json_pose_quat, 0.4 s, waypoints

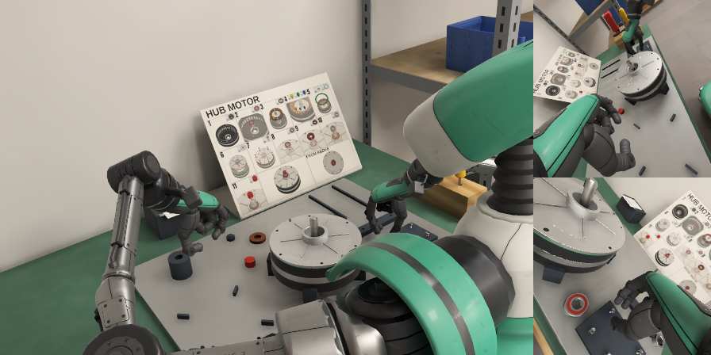R 455 -182 58, 3 1 -100, 91 42 3, 19, tips 15 30 124, 24 63 125, 6 64 126, -10 40 66, -21 39 60. L 485 236 191, -1 0 -100, -31 95 0, 16, tips 17 -25 106, 17 -69 108, 6 -44 74, -10 -40 66, -21 -39 60. Base. Camera -269 554 742, 76 -46 -46, -56 -83 -9
{"right": {"position": [0.455, -0.182, 0.058], "rotation": [0.011, 0.540, 0.841, 0.010], "gripper": 0.019, "thumb": [0.015, 0.030, 0.124], "index": [0.024, 0.063, 0.125], "middle": [0.006, 0.064, 0.126], "ring": [-0.010, 0.040, 0.066], "little": [-0.021, 0.039, 0.060]}, "left": {"position": [0.485, 0.236, 0.191], "rotation": [0.003, 0.155, -0.988, 0.001], "gripper": 0.016, "thumb": [0.017, -0.025, 0.106], "index": [0.017, -0.069, 0.108], "middle": [0.006, -0.044, 0.074], "ring": [-0.010, -0.040, 0.066], "little": [-0.021, -0.039, 0.060]}, "base": [0.000, 0.000, 0.000]}

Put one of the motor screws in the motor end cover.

{"right": {"position": [0.459, -0.179, 0.049], "thumb": [0.015, 0.029, 0.125], "index": [0.024, 0.064, 0.126], "ring": [-0.010, 0.039, 0.066]}}
